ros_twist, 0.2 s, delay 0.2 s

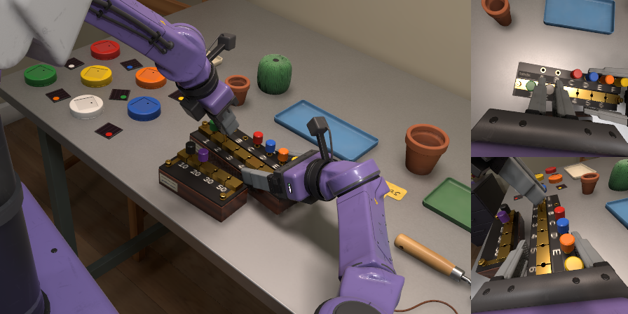R 572 258 45, -8 91 -40, 100 9 0, 75. L 553 354 91, 51 5 -86, 9 -100 0, 16. Camera -14 -359 732, 50 60 -62, 79 -61 5

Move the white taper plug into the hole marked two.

right_twist: {linear: {x: 0.000, y: 0.000, z: 0.000}, angular: {x: 0.00, y: 0.00, z: 0.00}}
right_gripper: {position: 0.065}
left_twist: {linear: {x: -0.002, y: 0.000, z: -0.001}, angular: {x: 0.00, y: 0.00, z: 0.00}}
left_gripper: {position: 0.000}
